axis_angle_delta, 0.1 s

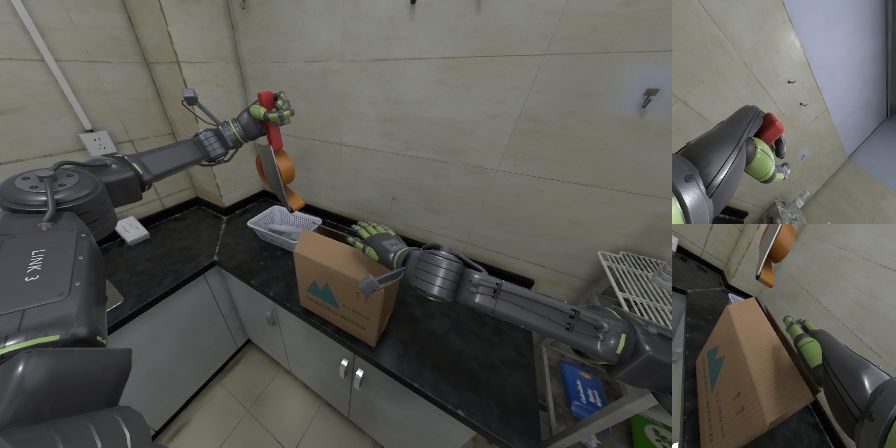R 510 119 1065, 31 28 -91, 68 61 42, 29, tips 55 104 74, 26 144 96, 4 153 102, -18 144 98, -40 123 85. L 599 356 1402, 4 -97 23, -94 -12 -32, 0, tips 2 -20 123, 19 -31 90, 6 -38 66, -9 -33 63, -20 -33 61. Base. Head 23 34. Camera 107 38 1454, 76 32 -56, 39 -92 0

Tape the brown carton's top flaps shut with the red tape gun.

right position: 0.0 0.0 -0.3; gripper: 2.9; thumb: 0.0 0.0 0.0; index: 0.0 0.0 0.0; middle: 0.0 -0.1 0.0; ring: 0.0 0.0 0.0; little: 0.0 -0.1 0.1
left position: 0.0 -0.1 -0.4; rotation: 0.92 0.25 0.32 0.8; thumb: 0.0 -0.1 0.0; index: 0.0 0.0 0.0; middle: 0.0 -0.2 -0.5; ring: 0.0 -0.3 -0.6; little: 0.1 -0.1 -0.4
base: 0.0 0.0 0.0
